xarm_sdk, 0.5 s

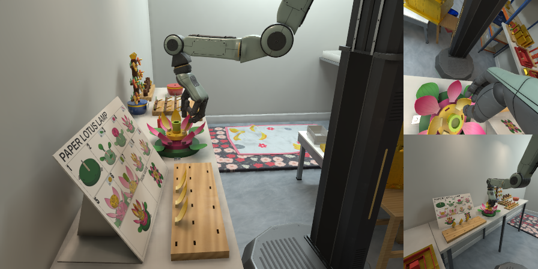R 478 -190 145, 28 -18 -94, -73 60 -33, 18, tips 19 38 149, 31 75 150, 8 74 150, -14 48 78. Base. Camera 638 878 517, -18 -91 -38, -98 19 0
arm.set_servo_cartesian([478.1, -190.1, 144.8, -160.7, 1.9, -129.0])
arm.set_gripper_position(129)
arm.move_thumb(19.3, 37.8, 148.6)
arm.move_index(30.7, 74.7, 150.2)
arm.move_middle(7.6, 74.1, 149.6)
arm.move_ring(-13.6, 48.2, 78.3)
base.move(0.0, 0.0, 0.0)

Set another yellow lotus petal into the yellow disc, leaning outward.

arm.set_servo_cartesian([483.3, -149.7, 186.7, -153.6, 3.9, -125.7])
arm.set_gripper_position(132)
arm.move_thumb(19.3, 37.6, 148.7)
arm.move_index(30.7, 75.1, 150.3)
arm.move_middle(8.6, 75.0, 149.6)
arm.move_ring(-13.6, 48.1, 79.7)
